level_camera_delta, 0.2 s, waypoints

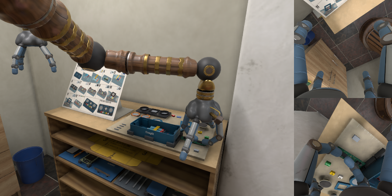R 208 354 575, 0 100 0, -78 0 63, 15, tips 0 -17 163, 143 0 160, 0 17 163, -143 0 160. L -568 111 874, 0 100 0, 95 0 -30, 195, tips 0 110 179, 110 0 179, 0 -110 179, -110 0 179. Camera 373, 0 29 96, 100 -1 0

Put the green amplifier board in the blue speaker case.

R500500500500500500485t500505496i493500506m500492494r507500506 L500500500500500500500
